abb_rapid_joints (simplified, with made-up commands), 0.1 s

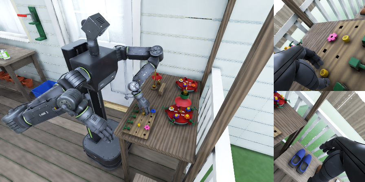R joints 140 98 -113 125 88 -81 19, 402 -380 248, 0 0 -100, 99 17 0, 81, tips 13 -10 103, 18 89 104, 3 90 105, -11 90 102, -24 88 86. L joints 99 18 -122 126 37 -72 114, 420 -6 34, 6 -1 -100, -98 21 -6, 32, tips 13 -17 105, 20 -62 105, 5 -61 105, -8 -34 55, -18 -33 50. Torso joints 675. Base. Camera 711 -630 774, -38 68 -62, 88 48 0
T_ROB_R: MoveAbsJ [140.5,97.9,-113.2,125.0,88.3,-80.8,19.3], v10, fine, tool0;
T_ROB_R: g_MoveTo 80.6;
T_ROB_R: Set_thumb [12.6,-10.4,103.3];
T_ROB_R: Set_index [17.7,89.1,104.2];
T_ROB_R: Set_middle [3.3,89.7,105.3];
T_ROB_R: Set_ring [-10.5,90.0,102.2];
T_ROB_R: Set_little [-23.7,87.9,85.7];
T_ROB_L: MoveAbsJ [99.4,17.8,-121.7,126.0,37.1,-72.3,113.6], v10, fine, tool0;
T_ROB_L: g_MoveTo 31.5;
T_ROB_L: Set_thumb [12.8,-17.3,104.6];
T_ROB_L: Set_index [20.0,-61.7,105.3];
T_ROB_L: Set_middle [5.0,-61.2,105.4];
T_ROB_L: Set_ring [-8.0,-33.6,55.4];
T_ROB_L: Set_little [-17.8,-32.9,50.1];
Set_torso [675.2];
Set_base [0.0,0.0,0.0];

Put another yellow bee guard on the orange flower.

T_ROB_R: MoveAbsJ [140.5,97.9,-113.2,125.1,88.3,-80.8,19.3], v10, fine, tool0;
T_ROB_R: Set_thumb [12.5,-10.3,103.3];
T_ROB_R: Set_index [17.8,89.0,104.3];
T_ROB_R: Set_ring [-10.6,89.9,102.2];
T_ROB_L: MoveAbsJ [98.4,17.6,-122.2,125.5,35.9,-72.3,113.9], v60, fine, tool0;
T_ROB_L: g_MoveTo 27.9;
T_ROB_L: Set_thumb [12.8,-18.3,104.6];
T_ROB_L: Set_index [20.0,-60.7,105.4];
T_ROB_L: Set_middle [5.0,-60.2,105.4];
T_ROB_L: Set_ring [-9.0,-33.6,55.4];
T_ROB_L: Set_little [-17.8,-31.9,50.1];
Set_base [-0.1,0.1,0.0];
